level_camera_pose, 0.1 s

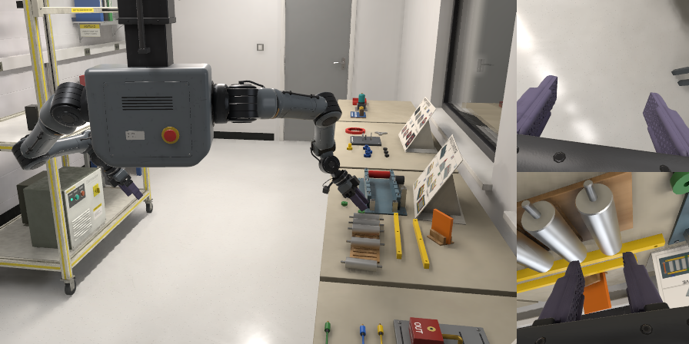R 407 730 1817, 65 74 -15, 28 -6 96, 43. L -516 725 1933, 49 85 19, 59 -16 -79, 94. Base. Camera 1657, 0 31 95, 100 0 0
R602683704565574485528494596043 L371681733549585519559484421094 B500500500

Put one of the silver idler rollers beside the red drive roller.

R598684707565574486523499597043
